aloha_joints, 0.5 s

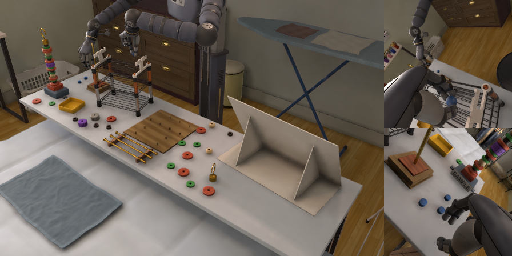R joints 17 56 -37 87 72 -39 -23, 508 -351 64, 0 0 -100, 85 53 0, 31, tips 15 24 124, 23 70 125, 6 69 125, -10 40 66, -21 39 60. L joints 65 49 -66 106 104 -75 -52, 448 130 293, 0 0 -100, 22 98 0, 14, tips 15 -31 124, 24 -59 126, 6 -61 125, -10 -41 59, -22 -41 54. Torso joints 815. Base. Camera 1143 1618 982, -47 -68 -57, -83 56 0
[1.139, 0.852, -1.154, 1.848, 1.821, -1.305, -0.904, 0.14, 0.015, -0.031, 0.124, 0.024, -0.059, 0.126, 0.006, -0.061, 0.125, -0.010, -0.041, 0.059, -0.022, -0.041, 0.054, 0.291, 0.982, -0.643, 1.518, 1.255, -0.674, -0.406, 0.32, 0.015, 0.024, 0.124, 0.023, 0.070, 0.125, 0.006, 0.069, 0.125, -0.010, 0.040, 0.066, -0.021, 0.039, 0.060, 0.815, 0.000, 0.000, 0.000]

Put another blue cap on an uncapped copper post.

[1.140, 0.851, -1.154, 1.846, 1.821, -1.306, -0.904, 0.00, 0.015, -0.036, 0.123, 0.023, -0.057, 0.125, 0.006, -0.058, 0.124, -0.010, -0.042, 0.059, -0.021, -0.041, 0.054, 0.348, 0.965, -0.648, 1.667, 1.089, -0.786, -0.175, 0.32, 0.015, 0.023, 0.124, 0.023, 0.070, 0.125, 0.006, 0.070, 0.125, -0.010, 0.040, 0.066, -0.021, 0.039, 0.059, 0.815, 0.000, 0.000, -0.001]
